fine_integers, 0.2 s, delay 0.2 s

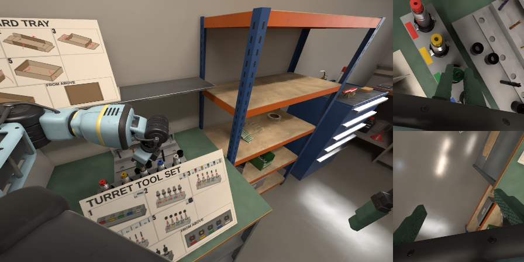R 319 -280 303, 0 1 -100, 17 99 1, 110. L 394 365 177, -5 49 -87, 100 9 -1, 18. Base. Camera 117 30 603, 76 28 -58, 34 -94 0
31933,-27955,30271,-2673,-31249,-153,11000,39362,36517,17696,-18335,-20000,-4814,1780,0,0,0

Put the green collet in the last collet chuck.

31928,-27952,30293,-2671,-31254,-151,11000,39347,36523,16880,-18345,-20008,-4827,0,5,-16,2
